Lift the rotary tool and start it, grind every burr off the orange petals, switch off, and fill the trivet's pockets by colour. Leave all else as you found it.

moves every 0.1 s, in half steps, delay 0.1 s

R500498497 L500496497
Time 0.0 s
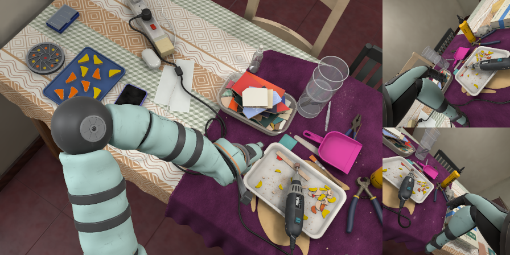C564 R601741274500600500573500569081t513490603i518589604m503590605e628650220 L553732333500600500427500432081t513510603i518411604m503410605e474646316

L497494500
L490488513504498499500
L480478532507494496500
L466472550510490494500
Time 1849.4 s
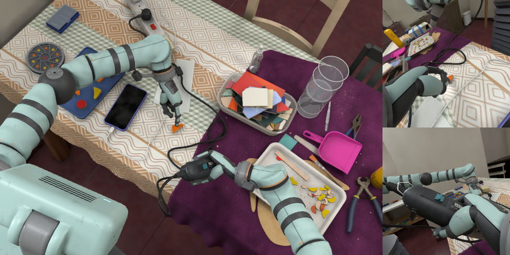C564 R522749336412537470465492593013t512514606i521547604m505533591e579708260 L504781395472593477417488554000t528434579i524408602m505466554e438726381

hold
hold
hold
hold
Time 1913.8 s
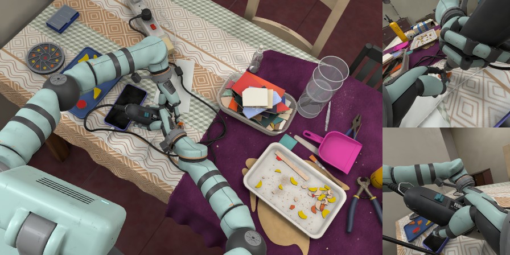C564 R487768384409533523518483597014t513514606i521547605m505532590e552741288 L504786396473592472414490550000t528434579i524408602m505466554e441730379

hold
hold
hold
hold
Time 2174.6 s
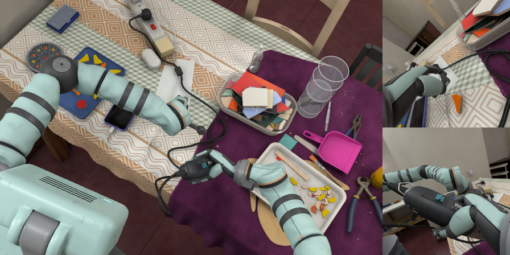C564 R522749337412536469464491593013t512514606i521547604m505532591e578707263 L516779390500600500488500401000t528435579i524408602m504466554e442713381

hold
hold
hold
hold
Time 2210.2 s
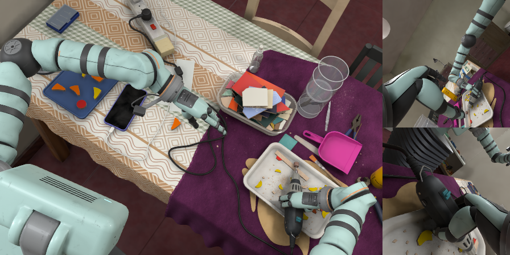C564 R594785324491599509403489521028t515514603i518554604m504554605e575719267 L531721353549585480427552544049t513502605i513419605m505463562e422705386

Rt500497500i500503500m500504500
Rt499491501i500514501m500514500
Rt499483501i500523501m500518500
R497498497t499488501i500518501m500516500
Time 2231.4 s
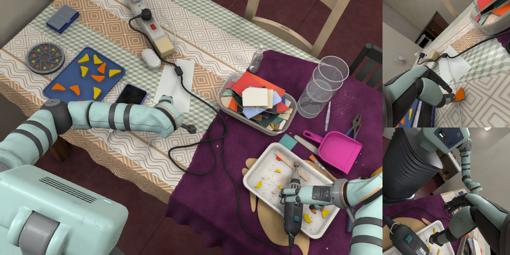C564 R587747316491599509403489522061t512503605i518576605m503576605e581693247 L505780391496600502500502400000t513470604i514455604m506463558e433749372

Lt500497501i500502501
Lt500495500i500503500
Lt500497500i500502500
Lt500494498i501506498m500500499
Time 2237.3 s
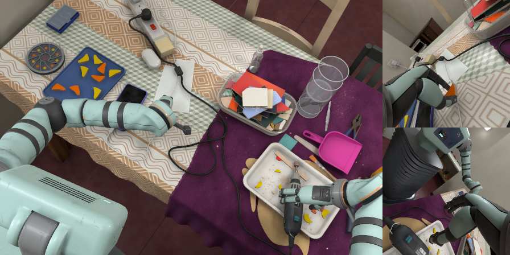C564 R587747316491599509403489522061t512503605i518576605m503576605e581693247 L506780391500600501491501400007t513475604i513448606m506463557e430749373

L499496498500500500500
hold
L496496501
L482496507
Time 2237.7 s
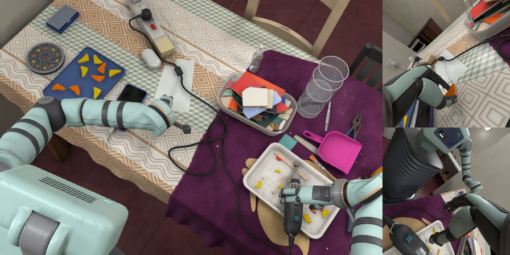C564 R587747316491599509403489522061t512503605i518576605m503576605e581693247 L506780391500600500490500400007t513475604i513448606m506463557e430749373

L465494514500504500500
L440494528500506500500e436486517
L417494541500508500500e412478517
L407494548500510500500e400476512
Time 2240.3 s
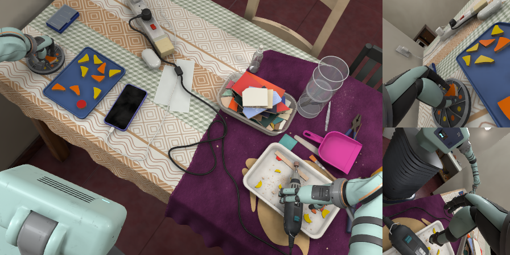C564 R587747317491599509403489521061t512503605i518576605m503576605e581693248 L414779439500600500460500408007t512476605i513448606m506463557e361710363

hold
L502496496
hold
hold
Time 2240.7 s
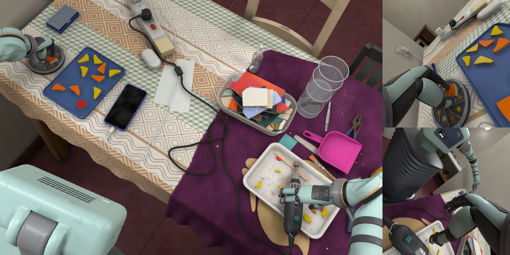C564 R587747317491599509403489522061t512503605i518576605m503576605e581693248 L415779438500600500460500408007t512476605i513448606m506463557e361710363

hold
L499502496
L499508496502498499500
L499514496504498499500
L499518496t501495499i500504499
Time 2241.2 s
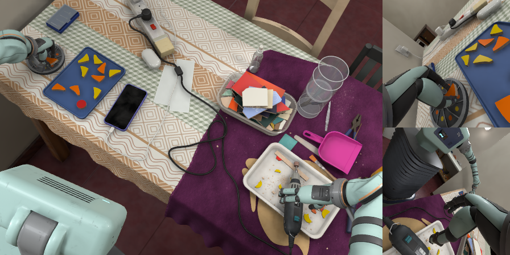C564 R587747317491599509403489522061t512503605i518576605m503576605e581693248 L415781438500600501461501408007t512476605i513448606m506463557e361711363

L499514496
L500506497
hold
hold
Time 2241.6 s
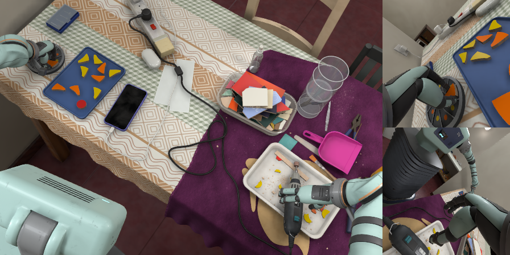C564 R587747317491599509403489522061t512503605i518576605m503576605e581693248 L415784438500600502461502408008t513476605i513448606m506463557e361714362

L497496497
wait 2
L499496498501502502500
L497498497501504502500
L497498497
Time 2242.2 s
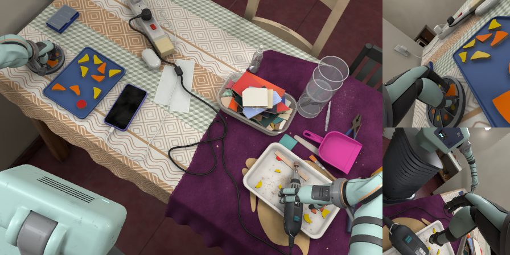C564 R587747317491599509403489522061t512503605i518576605m503576605e581693248 L414784438500600502460502408008t513476605i513448606m506463557e361714362

hold
hold
Lt500496499i501504499
Lt500499500i500501500
Lt500501500i500499500
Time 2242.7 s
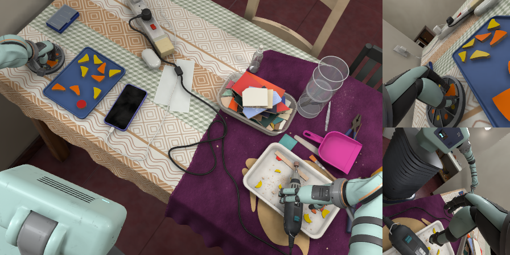C564 R587747317491599509403489522061t512503605i518576605m503576605e581693248 L414784438500600502459502409008t513476605i513448606m506463557e361714362

Lt500501500i500499500
Lt500502500i500498500
Lt500502500
hold
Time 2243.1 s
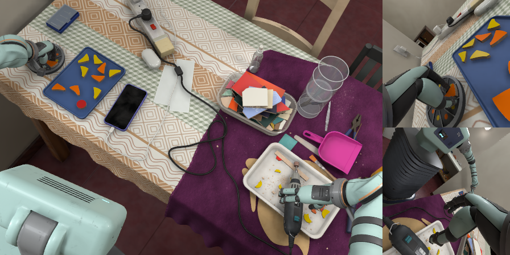C564 R587747317491599509403489522061t512503605i518576605m503576605e581693248 L414784438500600502459502409011t512478605i513446606m506463557e361714362

Lt501500500i499498500m500500502
Li500498500
Lt500499500m500499503
Lt500499500m500500502
hold
Li500501500m499500502
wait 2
L500484497m500500501
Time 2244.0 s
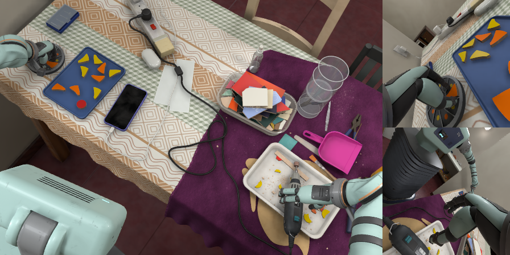C564 R587747317491599509403489522061t512503605i518576605m503576605e581693248 L414784438500600502459502409012t513478605i513444606m505463561e361714362

L500472497
L497462497m500501501
L499458496
L500468497
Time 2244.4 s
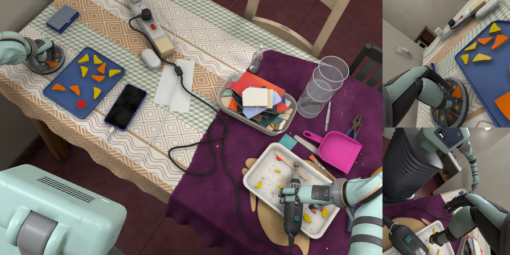C564 R587747317491599509403489522061t512503605i518576605m503576605e581693248 L414780438500600502459502409011t513478605i513444606m505463562e360710362

hold
hold
hold
hold
hold
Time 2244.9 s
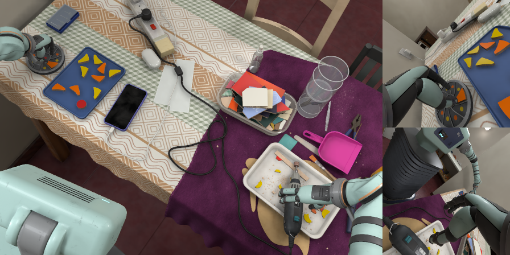C564 R587747317491599509403489522061t512503605i518576605m503576605e581693248 L414776438500600502459502409011t513478605i513444606m505464562e361706362

L497496497
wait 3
L508496485500506500500t500504500i500496500
L523498468502512499500t500505500i500494500
L542498444502520499500
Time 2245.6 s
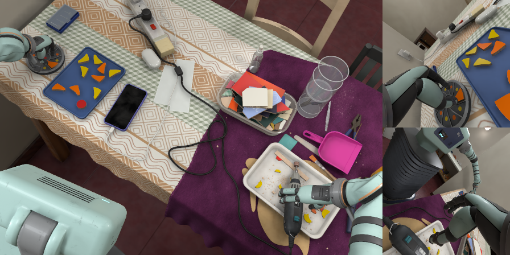C564 R587747317491599509403489522061t512503605i518576605m503576605e581693248 L416777436500600502456502410014t513479605i513443606m505464562e360706362

L559500424500528497500
L567502415500534497500
L570502409500536497500
L568502411499534498500
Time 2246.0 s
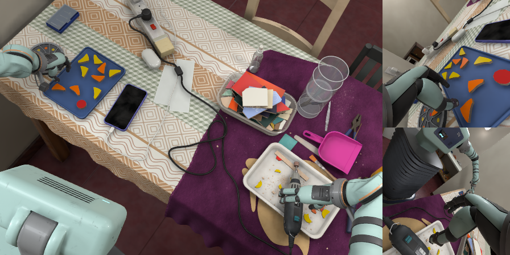C564 R587747317491599509403489522061t512503605i518576605m503576605e581693248 L429778420502600503438504422019t513482605i513439606m505464562e360702361

L564502417499532498500
L548500436500526497500
L532498457500516497500
L515498477499508498500
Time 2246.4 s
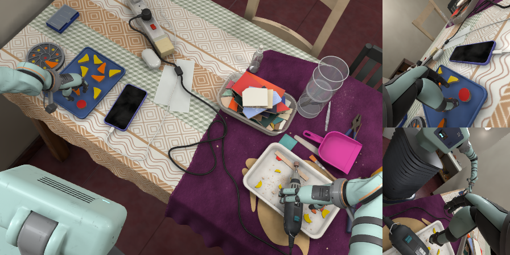C564 R587747317491599509403489522061t512503605i518576605m503576605e581693248 L441778405503600503423505436019t513482605i513439606m505464562e360705361

hold
hold
hold
L497508497
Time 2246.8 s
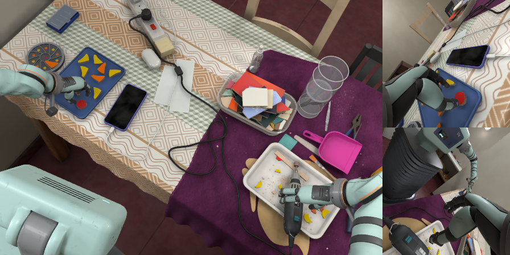C564 R587747317491599509403489522061t512503605i518576605m503576605e581693248 L442779404504600503422504438019t513482605i513439606m505464562e360706361

L496520495
L496528495
L497528497
L499520496
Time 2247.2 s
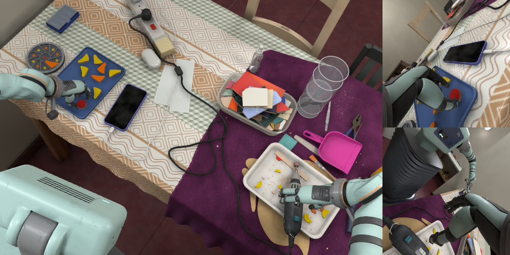C564 R587747317491599509403489522061t512503605i518576605m503576605e581693248 L442784403504600503422504438019t513482605i513439606m505464562e359711361

L499512496
L499504498
hold
Li500500499
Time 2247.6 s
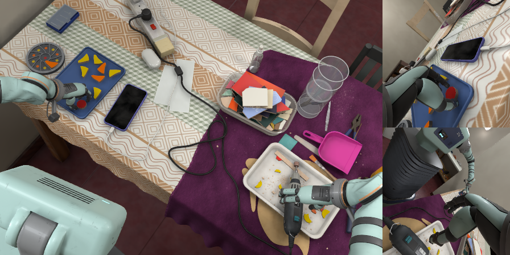C564 R587747316491599509403489522061t512503605i518576605m503576605e581693248 L442786403504600503422504438019t513482605i513439606m505464562e359715361

Lt500501500
Lt500496500i500505500
Lt500495500
L497502500
L498502501t500494500i500506500
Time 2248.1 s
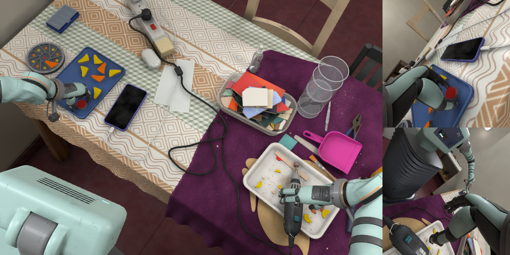C564 R587747316491599509403489521061t512503605i518576605m503576605e581694248 L441786403503600502422504438016t513482605i513442606m505464562e359715361

Lt500497499i500503499
Lt500493498i500506498m500500499
Lm500500497
Li500504499
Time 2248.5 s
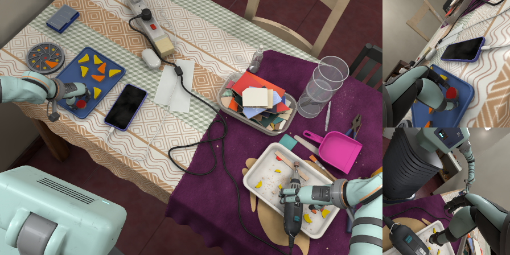C564 R587747316491599509403489522061t512503605i518576605m503576605e581694248 L442786403503600502422504438016t513483605i513445605m505464562e359715361

Lt499492499m500500497
Lm500500497
hold
hold
L499492498
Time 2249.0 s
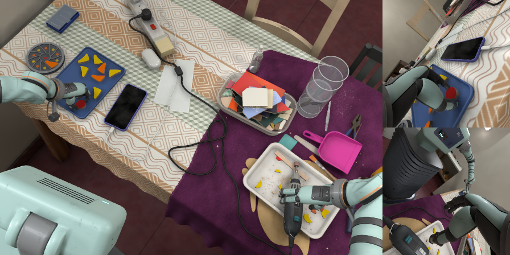C564 R587747316491599509403489522061t512503605i518576605m503576605e581694248 L442786403503600502422504438016t513482605i513445605m505464557e359715361

L499480498
L499464498
L499458498
L499470496
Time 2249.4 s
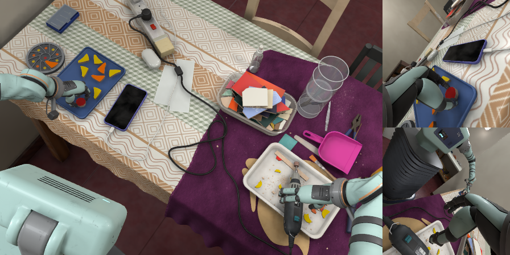C564 R587747317491599509403489522061t512503605i518576605m503576605e581694248 L442783404504600502422504438015t512481605i513444605m505464557e359710361

hold
hold
hold
hold
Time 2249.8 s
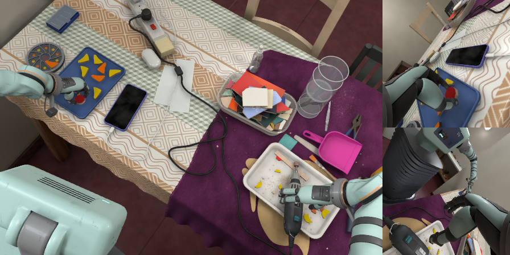C564 R587747317491599509403489522061t512503605i518576605m503576605e581693248 L442779403504600503422504438015t512481605i513444605m505464557e359706361

L485496513
L472496532
L453498553498502501500
L437496574
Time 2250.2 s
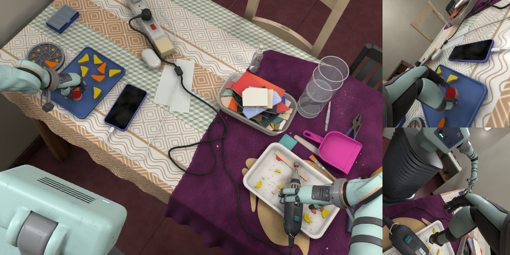C564 R587747316491599509403489522061t512503605i518576605m503576605e581693248 L436780410503600502421504439014t512481604i513444605m505464557e361702361

L429494586e497518500
L428494588500502500500
L426494586
L428496585500502500500
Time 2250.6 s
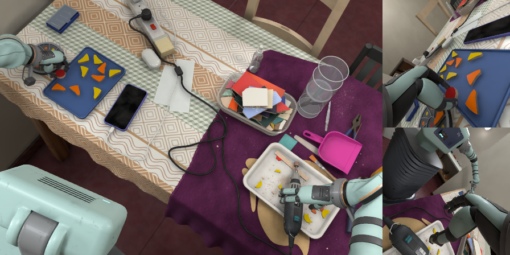C564 R587747317491599509403489522061t512503605i518576605m503576605e581693248 L420779430504600501421503439014t512481604i513444605m505464557e360710361

L436500576500502500500
L447506564500502503500
L467516538500502503500
L486522514
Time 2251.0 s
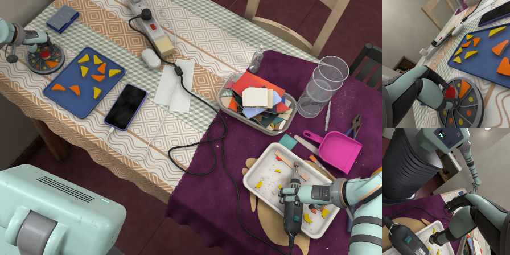C564 R587747317491599509403489522061t512503605i518576605m503576605e581693248 L409781445504600500420503440014t512481604i513444605m505464557e364723365

L496516501
L499508498
hold
hold
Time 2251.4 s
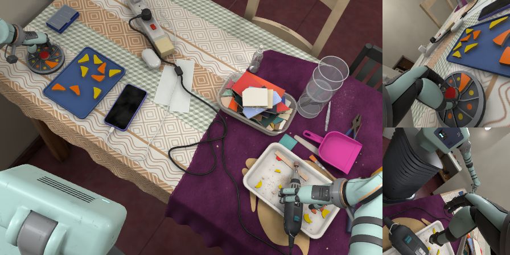C564 R587747317491599509403489522061t512503605i518576605m503576605e581693247 L408784445503600500420503441014t512481604i513444605m505464557e365725365

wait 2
L499498496
hold
L500498497
hold
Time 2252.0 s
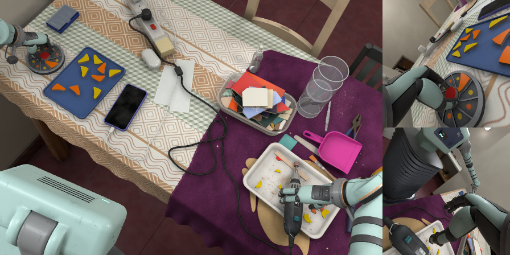C564 R587747317491599509403489522061t512503605i518576605m503576605e581693248 L408784445503600500420503441014t512481604i513444605m505464557e365725365

hold
Lt501495499
Lt500498500i500501500
Lt500501500i500499500
Lt500502500i500499500
Lt500502500i500498500
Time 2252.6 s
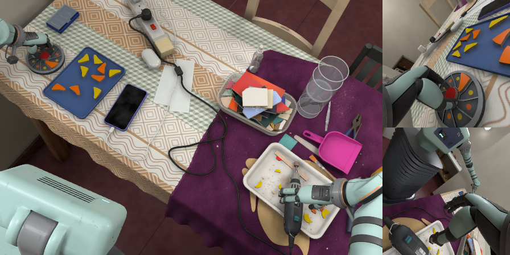C564 R587747317491599509403489522061t512503605i518576605m503576605e581693248 L409784445503600500420503441016t512482605i512442606m505464557e366725365

Lt500502500
hold
hold
hold
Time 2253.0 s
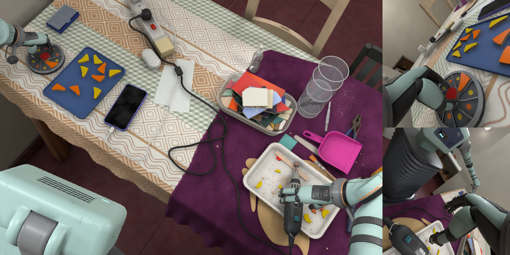C564 R587747317491599509403489522061t512503605i518576605m503576605e581693248 L409784445503600500420503441019t512484604i512441606m505464557e366725365

Lt500502500
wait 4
L500486497
L500472497t501500500
L499460496t501498500i500499500m500500502
L499456496m500501503
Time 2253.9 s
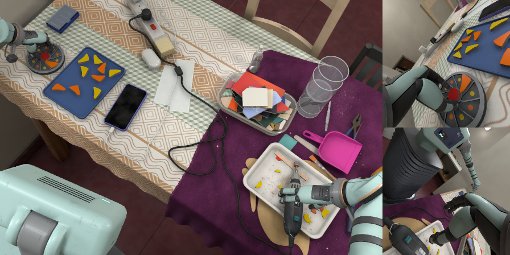C564 R587747317491599509403489522061t512503605i518576605m503576605e581693248 L409782445503600500420503440020t512485604i512441606m505464557e365724365

L500470497t500498500
Lm500500502
Lt500499500m500500502
hold
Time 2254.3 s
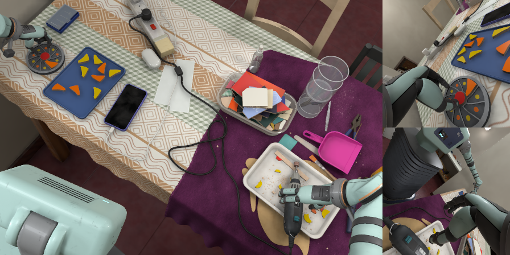C564 R587747317491599509403489522061t512503605i518576605m503576605e581694248 L409776445503600500420503441018t513483604i513440606m505464560e364720365

L502496496t500497500i500502500m500499502
L515496496500496500500t500496499i500505499m500499501
L533498496500490500500t500498500i500502500m500499501
L561500495501484502500
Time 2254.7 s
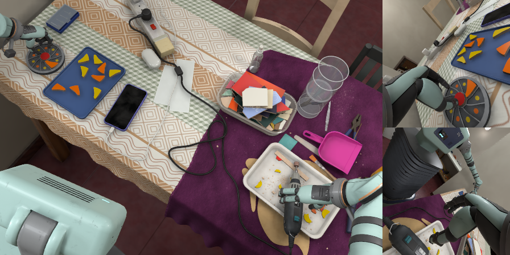C564 R587747317491599509403489522061t512503605i518576605m503576605e581693248 L410777445503600500420503440015t513480604i513441605m505464562e364720365

L586500493501480502500i500499500
L600500494500476503500
L605500494498472501500
L603500494500472500500
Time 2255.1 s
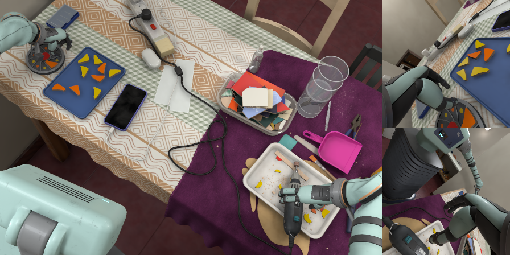C564 R587747317491599509403489522061t512503605i518576605m503576605e581693248 L427778444501600500430501429015t513480604i513442605m505464562e369719369

L594500494500476500500
L571498495500482500500
L546496495500488500500
L520496496
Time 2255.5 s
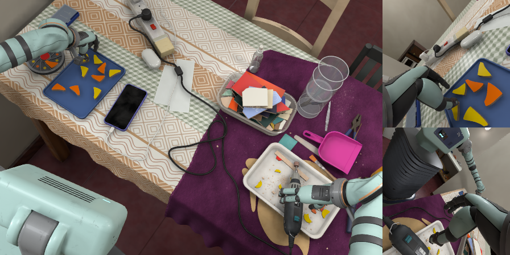C564 R587747317491599509403489521061t512503605i518576605m503576605e581693247 L448778443500600500445500417015t513480605i513441605m505464562e380724376

hold
hold
hold
L499498498
hold
